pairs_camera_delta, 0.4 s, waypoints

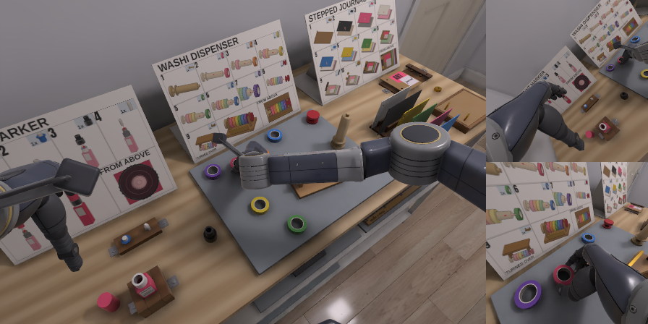R -10 4 811, -40 35 85, 51 -68 53, 24, tips 15 20 124, 15 74 125, 6 43 71, -10 40 63, -21 39 57. L -227 80 379, 4 63 78, 33 73 -60, 96, tips 15 12 123, 21 -106 124, 4 -106 125, -13 -107 122, -28 -104 102. Base. Camera 1507, -3 -63 -78

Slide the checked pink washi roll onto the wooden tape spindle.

R: position x=+47 y=-40 z=-30 rotation rx=-0.3 ry=-2.9 rz=-3.5 grip=-15 thumb thumb_x=+1 thumb_y=+18 thumb_z=-4 index index_x=+2 index_y=-17 index_z=-4 middle middle_x=+0 middle_y=+0 middle_z=-4 ring ring_x=+0 ring_y=+0 ring_z=-4 little little_x=+0 little_y=+0 little_z=-3 | L: position x=+0 y=+0 z=+0 | base forward=+0 left=+0 turn_left=+0.0
